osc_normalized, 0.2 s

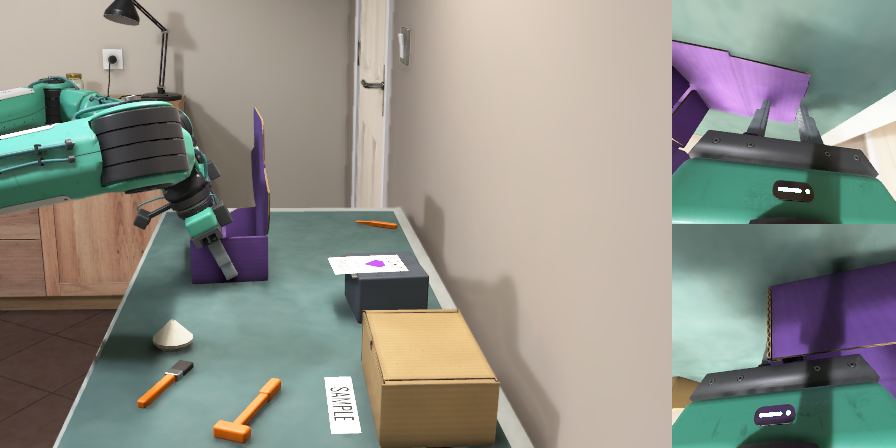R 579 -81 35, 43 -6 -90, 12 99 -1, 9. L 621 262 29, 45 -16 -88, 18 98 -9, 40. Base. Camera 358 -1394 518, 29 91 -29, 96 -29 2

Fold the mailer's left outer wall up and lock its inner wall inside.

[0.000, 0.000, 0.000, 0.000, 0.000, 0.000, 0.89, 0.003, -0.009, 0.020, 0.059, -0.008, 0.033, 0.28, 0.000, 0.000, 0.000]
